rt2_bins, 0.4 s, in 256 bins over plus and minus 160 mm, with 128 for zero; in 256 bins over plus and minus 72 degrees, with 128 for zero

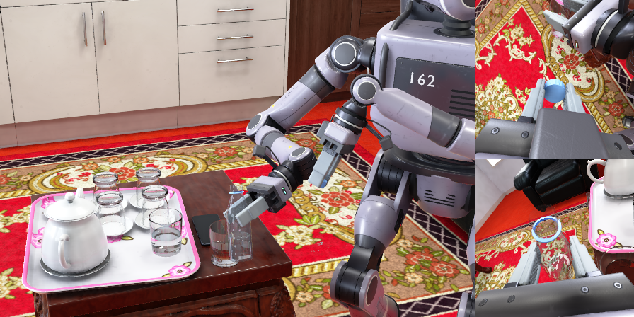R 521 -335 162, 84 -41 -35, -52 -80 -31, 46. L 465 -171 265, 34 -31 -89, -94 -1 -35, 32. Camera 1750 272 908, -82 -40 -41, -44 90 1

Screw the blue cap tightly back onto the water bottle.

0 125 157 128 106 129 144 144 128 128 128 128 128 128 195
